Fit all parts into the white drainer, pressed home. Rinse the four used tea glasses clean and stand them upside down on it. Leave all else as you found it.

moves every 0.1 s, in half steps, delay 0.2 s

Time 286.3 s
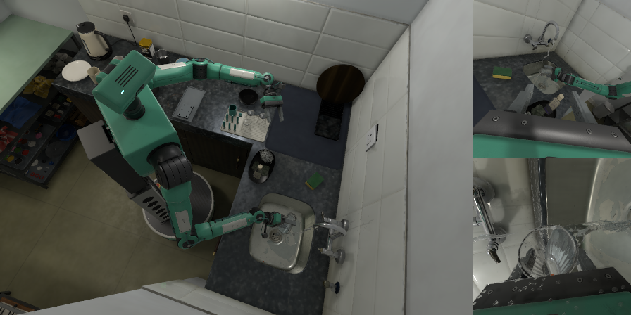C565 R590840308591537484462593501067e452804289 L562764426520535408410470468068e459747496

R503470497552520473500
R503472497551520475500
R500476497542518478500
R500480497533514483500
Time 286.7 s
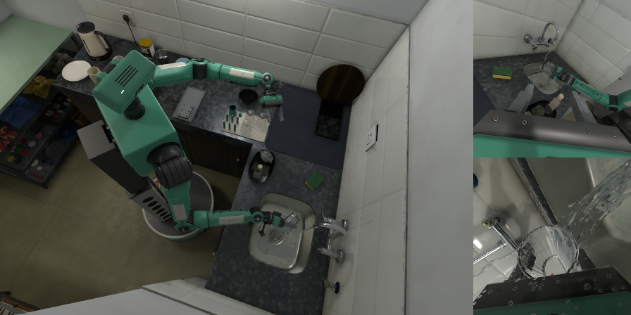C565 R591834307595525481485589542067e446811309 L562764427520535408410470468068e459747496

R500488500518508492500
R499494502505502497500
R497496500
hold
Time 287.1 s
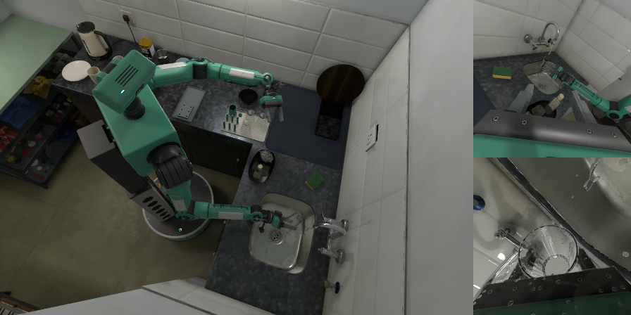C565 R591831307595520477497580560067e446814323 L562764427520535408410470468068e459746496

hold
R497492500
R499466502501492498500
R499438504501482498500
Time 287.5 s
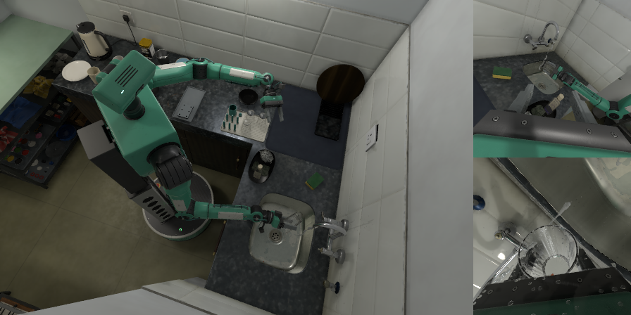C565 R591831307595520477497580560067e446814324 L562764426520535408410470468068e459746496

R498414511498472499500
R495400525498464499500
R490410555500462500500
R484428584500462500500
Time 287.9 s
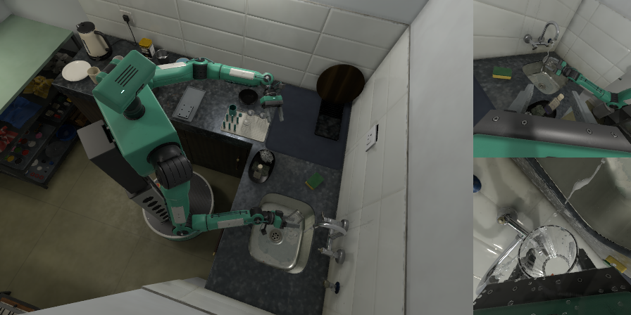C565 R592817309598520492489580559067e446810303 L562764426520535408410470468068e459747496

R478444602500462500500
R475458610500464500500
R475464610498464499500
R473464611500464497500
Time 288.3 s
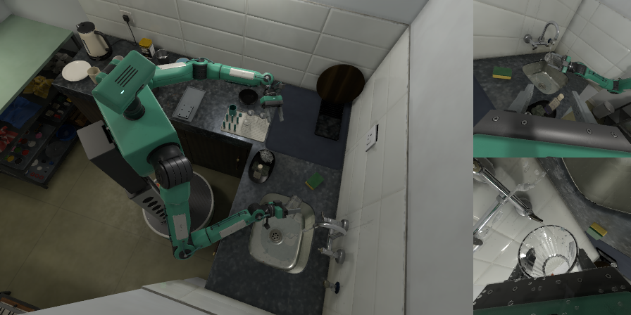C565 R588804327596520520472580554067e451796277 L562764427520535408410470468068e459747496

R475464610501466498500
R473462611500464500500
R472462613500464500500
R475464610500466500500 L497500497500500500523
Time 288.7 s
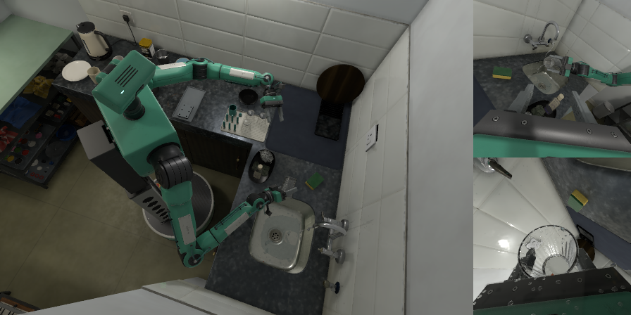C565 R583798349589520541461580546067e461789269 L562764426520535408410470468068e459747496

R473462611501464498500 L499512486
R472460610501464498500 L501528472
R472462610500464500500 L503536463
R471464604500466500500 L503532466
